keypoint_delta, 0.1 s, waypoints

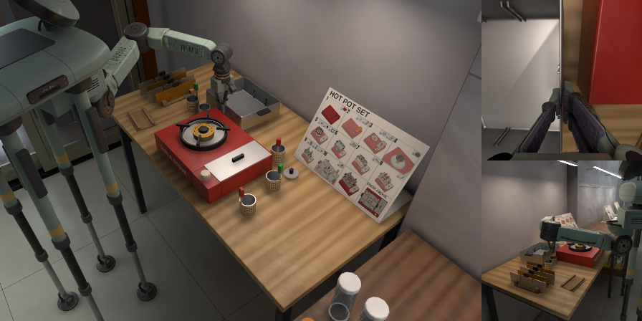R -76 1010 1418, -1 100 -2, -79 -2 -61, 4. Base. Camera 1080, 0 68 73, 100 0 0

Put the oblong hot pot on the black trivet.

R498468495500500499507501504 B500500500
